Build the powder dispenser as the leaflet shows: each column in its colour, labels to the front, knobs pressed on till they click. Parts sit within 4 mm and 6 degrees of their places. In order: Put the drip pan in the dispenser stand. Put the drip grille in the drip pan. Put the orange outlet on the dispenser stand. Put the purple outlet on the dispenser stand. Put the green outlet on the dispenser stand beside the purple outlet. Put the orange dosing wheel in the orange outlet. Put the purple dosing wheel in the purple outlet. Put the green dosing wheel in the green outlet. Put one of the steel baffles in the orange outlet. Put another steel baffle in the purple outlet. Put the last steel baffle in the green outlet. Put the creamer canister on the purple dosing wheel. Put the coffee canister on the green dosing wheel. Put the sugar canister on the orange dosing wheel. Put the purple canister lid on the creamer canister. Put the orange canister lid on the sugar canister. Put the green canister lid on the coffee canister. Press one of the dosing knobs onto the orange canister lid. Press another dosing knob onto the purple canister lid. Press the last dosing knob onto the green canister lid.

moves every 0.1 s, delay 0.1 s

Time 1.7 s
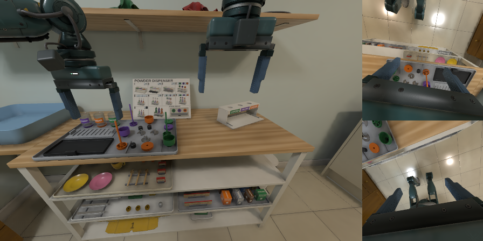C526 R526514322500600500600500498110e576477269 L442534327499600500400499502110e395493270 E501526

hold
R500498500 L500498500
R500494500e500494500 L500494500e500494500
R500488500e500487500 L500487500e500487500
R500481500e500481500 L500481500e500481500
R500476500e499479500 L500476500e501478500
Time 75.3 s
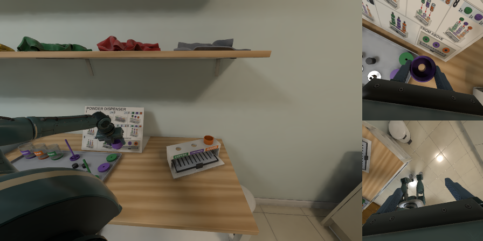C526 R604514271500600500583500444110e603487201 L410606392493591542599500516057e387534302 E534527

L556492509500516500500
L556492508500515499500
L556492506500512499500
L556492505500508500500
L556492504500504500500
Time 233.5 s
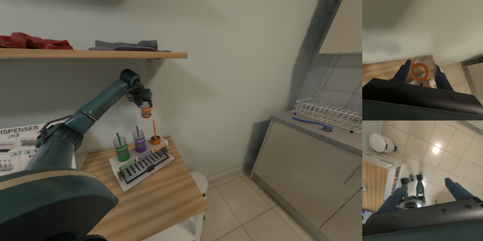C526 R604515271500600500583500444110e603487201 L451557412500576565600500500057e408552326 E534527

L525496476
L517498483499499500500
L509500491
hold
hold
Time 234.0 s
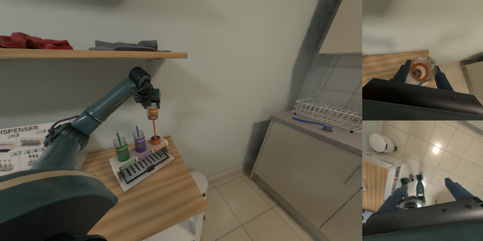C526 R604515271500600500583500444110e603487201 L461555403498576564600500503057e411553329 E534527

L499500500
hold
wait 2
L499514500
L499530501
L498543501501500500500
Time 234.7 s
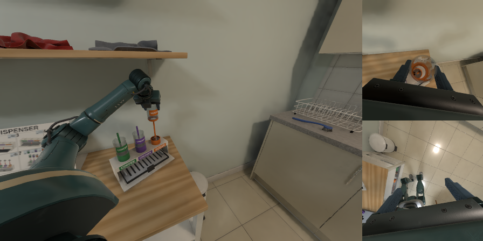C526 R604515271500600500583500444110e603487201 L461559403498577564600500503057e410553328 E534527

L498548501
L499547500
L500542500
L500532500
L500523500
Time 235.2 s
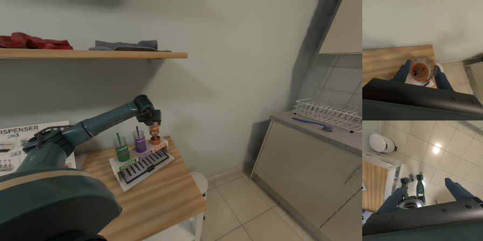C526 R604515271500600500583500444110e603487200 L460582403498576565600500503057e404555322 E534527

L500511500
L500504500
hold
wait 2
L501501500500499500500
L502502500
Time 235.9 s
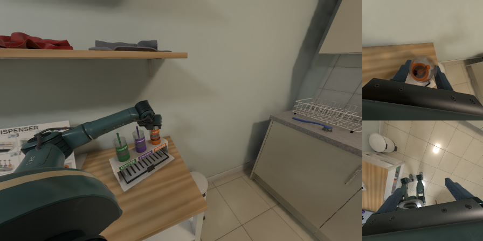C526 R604515271500600500583500444110e603487200 L460586403498576565600500503057e403556321 E534527

L502504500
L501505500
L500506500e499497500
L500506500
L500505500
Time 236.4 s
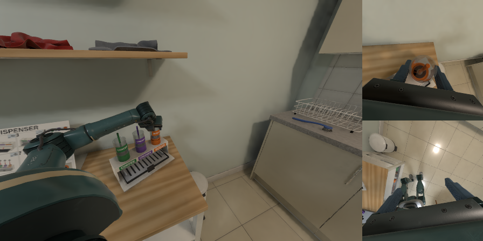C526 R604515271500600500583500444110e603487201 L461589403498576565600500504057e403556321 E534527

L500505500
L500504500
hold
hold
L500502500
L500500500500500500515
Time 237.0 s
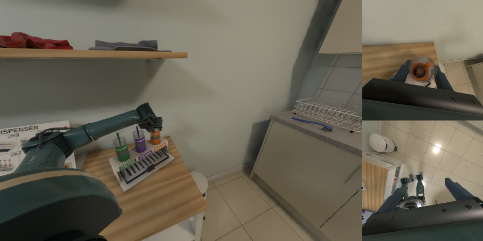C526 R604515271500600500583500444110e603487201 L461589403498576565600500504057e403556321 E534527

hold
hold
hold
L500498498
L500488490
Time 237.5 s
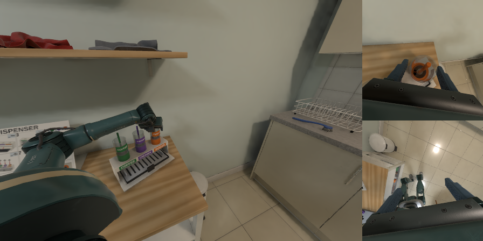C526 R604515271500600500583500444110e603487201 L461589403498576565600500504072e403556321 E534527

L500478481
L500472479500499500500
L498473481499498500500
L494470484499496500500
L490467486499494500506
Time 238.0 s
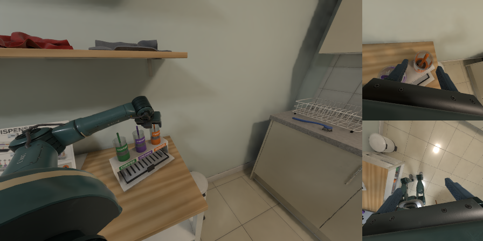C526 R604515271500600500583500444110e603487201 L460578394497576565600500506072e400551319 E534527

L488473487499492500500
L487482487499492500500
L482491483499489500500
L476496477498485500500
L471498472498482500500
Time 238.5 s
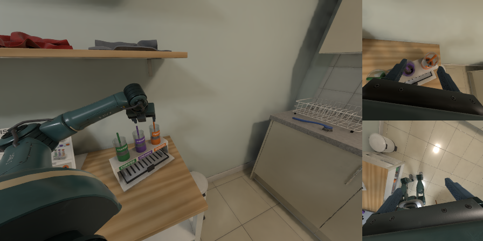C526 R604515271500600500583500444110e603487201 L453567386486577562598500522078e398547317 E534527

L469498469498481499500
L469499468498481499500
L468500468497481499500
L468501469497480499500
L468502469498480499500
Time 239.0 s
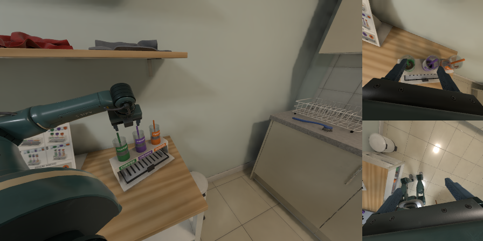C526 R604515271500600500583500444110e603487201 L436566370468580551584500554078e390536307 E534527

L469502469498480499500
L469502469498481499500
L470502471498482498500e491484471
L472503473499483498500
L474508476499484499500
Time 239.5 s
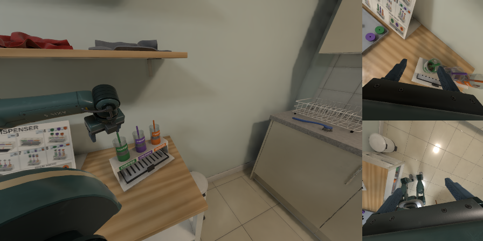C526 R604515271500600500583500444110e603487201 L420567354455582536561499579078e384525292 E534527

L475515477498485499500
L473520475498484498500
L470523472499482498500
L467525471499481498500
L467525472499480498500
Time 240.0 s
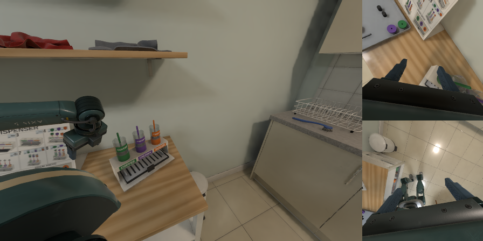C526 R604515271500600500583500444110e603487201 L406577340449584519535500594078e382519278 E534527

L467525472499480498500
L467525473500481498500e500497478
L466525473500481498500e500499479
L466525474500481498500
L466525475500481498500
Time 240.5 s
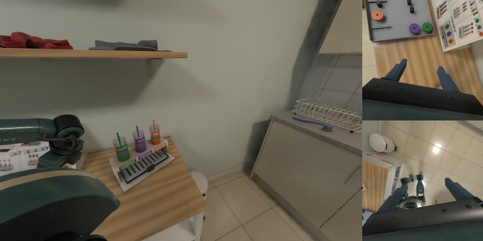C526 R604515271500600500583500444110e603487201 L388590326449586500500500600078e382516265 E534527

L466525477500481498500
L465525478500480498500
L464526479500480498500
L464525481501481498500e497509496
L463525483501481498500e496512498
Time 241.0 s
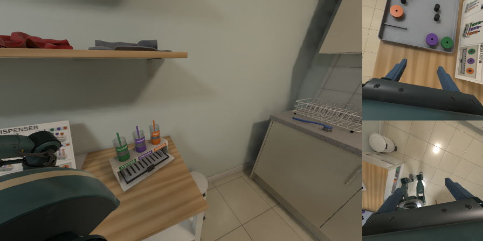C526 R604515271500600500583500444110e603487201 L370603314455588483465500594078e382516260 E534527

L463525486501481498500e495514502
L462525489501481498500
L462525494501481498500
L462525497501481498500
L465523502502482499500
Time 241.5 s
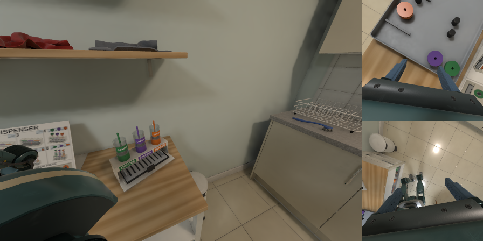C526 R604515271500600500583500444110e603487201 L350617308466589471435501576078e380524263 E534527

L469520505502485499500
L476515506501488500500
L484510506501492500500
L492505504501496500500
hold
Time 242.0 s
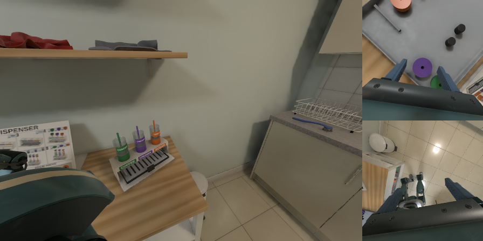C526 R604515271500600500583500444110e603487200 L337625310475591466420500559078e378533273 E534527

hold
hold
hold
L500508501e499508502
L500516501
L500517501
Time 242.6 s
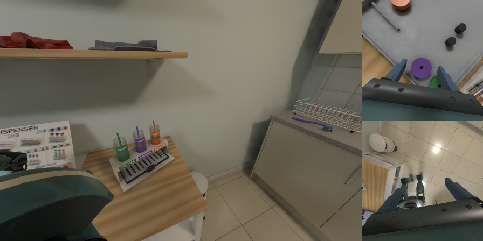C526 R604515271500600500583500444110e603487201 L337627311475591466419500559078e378534273 E534527

L500513501
L501507501
hold
hold
L500500499500500500472
hold
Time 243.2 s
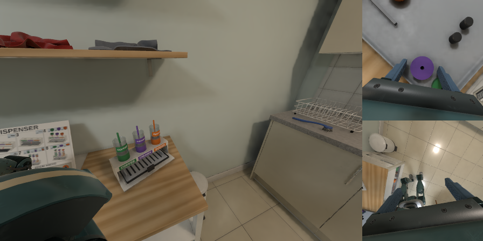C526 R604515271500600500583500444110e603487201 L337632311475591466420500559078e378537276 E534527

hold
hold
hold
hold
L500499500
L500495500500500500493
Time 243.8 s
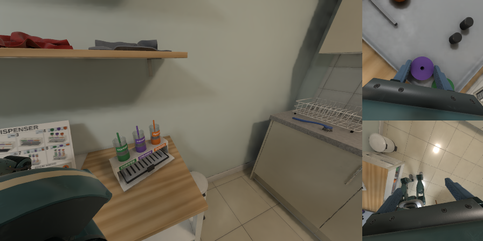C526 R604515271500600500583500444110e603487201 L337632311475591466420500559056e378537276 E534527

L500489500499500500504
L500482500
L499479500
L500483500
L500491500
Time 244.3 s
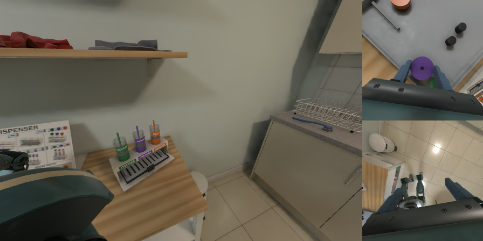C526 R604515271500600500583500444110e603487201 L337625311475590466420500559056e378534274 E534527

L500497500
hold
hold
L509494499500505500500
L518487499500511501500e501486482
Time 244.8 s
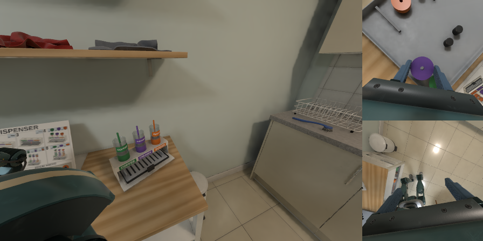C526 R604515271500600500583500444110e603487201 L337623311475590465420500560056e378532273 E534527

L527480502500516501500e502482478
L531477506500518500500e503482481
L533477510500519499500e504483485
L533477512500520500500e504486488
L532477515500520500500
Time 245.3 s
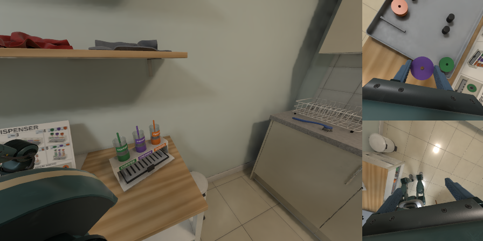C526 R604515271500600500583500444110e603487201 L352612314465590475442500581056e380524264 E534527

L531477516500520500500
L530477518500519499500
L531477519500519499500
L530477520500520500500
L530477521500520500500e500499501
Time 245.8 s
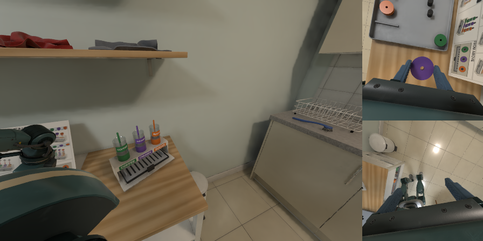C526 R604514271500600500583500444110e603487201 L369600323459591489474500597056e382518261 E534527

L530477521500520500500
L530478522500520500500
L529477523500520500500
L529477523500519500500
L529477523500519500500
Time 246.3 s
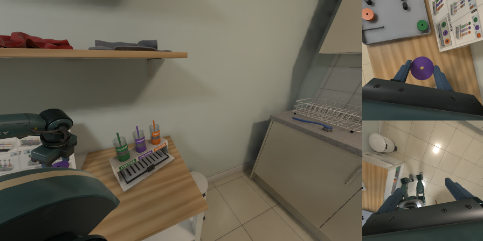C526 R604515271500600500583500444110e603487201 L384587334457590505510500599056e382517263 E534527

L529477524500520500500
L529477524500520499500e499505515
L529478524500520500500e498508517
L529478524500520500500
L529477525500520500500
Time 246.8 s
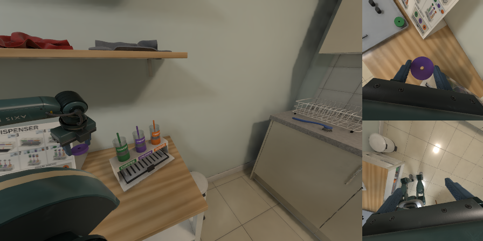C526 R604515271500600500583500444110e603487201 L399576347462590519545500589056e381519271 E534527

L528477524500519500500
L527479523501518500500
L524484521501517499500
L521489519500515500500
L523494520500516500500
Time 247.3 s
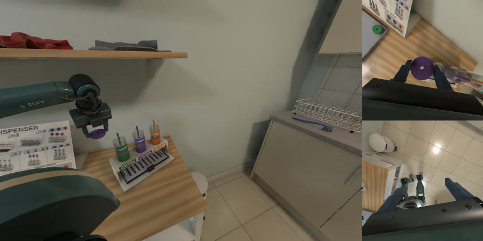C526 R604515271500600500583500444110e603487201 L413566359471591530571500570056e382522282 E534527

L526498522500518500500
L527501524500519500500
L528502524501519500500e507517526
L526504523501518500500
L523505520500516500500
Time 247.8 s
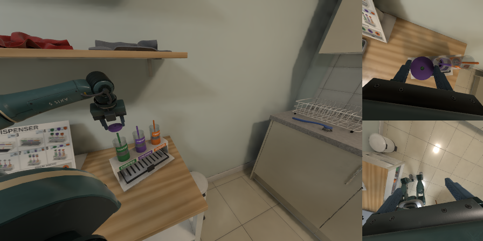C526 R604515271500600500583500444110e603487201 L427565370481591538590500543056e385528295 E534527

L518505515500513500500
L513504511501509500500
hold
L502501502
hold
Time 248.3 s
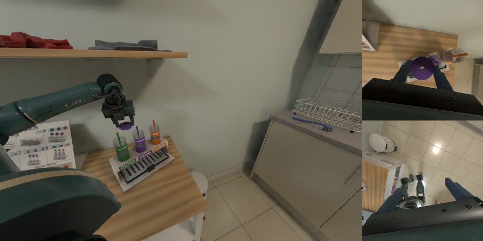C526 R604515271500600500583500444110e603487201 L434567377488590541596500528056e388533302 E534527

L500500500
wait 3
L508500507
L516501515
L520502519499500500500
L519502518
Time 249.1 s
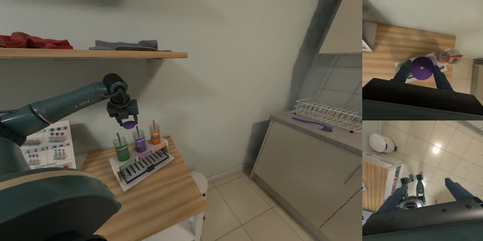C526 R604515271500600500583500444110e603487201 L438567380488591541596500528056e390537307 E534527

L514503512
L508504507
L503505503
L501506501
L500507500
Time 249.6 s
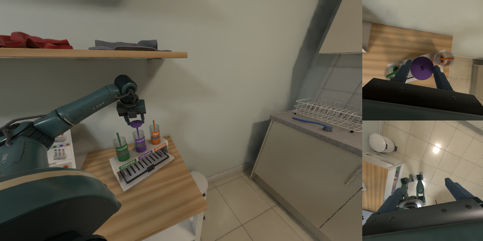C526 R604515271500600500583500444110e603487201 L443569385488591541596500528056e397545316 E534527

L500506500
L500504500
hold
hold
hold
L500508500
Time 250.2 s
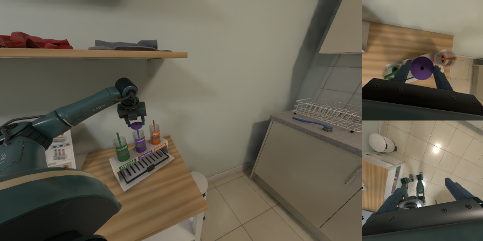C526 R604515271500600500583500444110e603487201 L443572385488591540596500528056e396545316 E534527

L500515500
L499517500
L499514500
L500511500
L501509500
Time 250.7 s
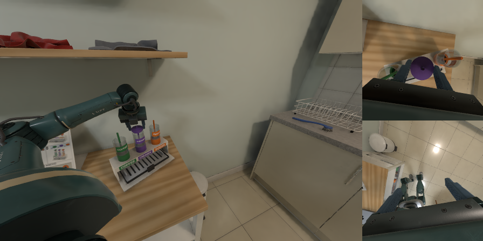C526 R604515271500600500583500444110e603487201 L443578385488591540596500528056e395544314 E534527

L500507500
L500507500
L500508500
L500510500
L500511500
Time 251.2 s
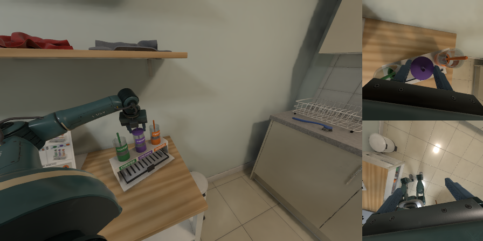C526 R604515271500600500583500444110e603487201 L443581386488590541596500528056e394543313 E534527

L500511500
L500512500
hold
hold
L500506500
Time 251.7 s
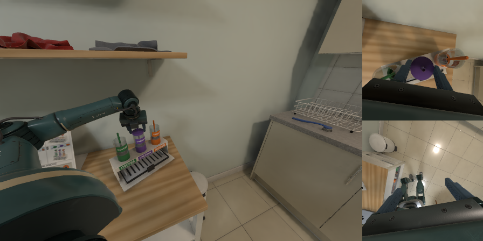C526 R604515271500600500583500444110e603487201 L443581386488590542596500528056e394543313 E534527

L500501500498500499516
L500500499
hold
hold
L500498500
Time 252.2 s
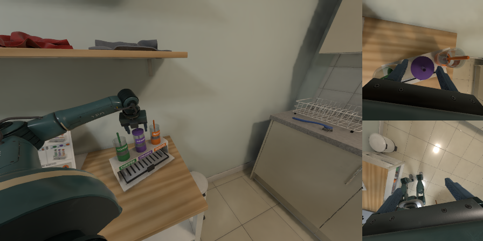C526 R604515271500600500583500444110e603487201 L443581385489591541596500528072e394543313 E534527

L501492498
L502487494
L502489494
hold
hold
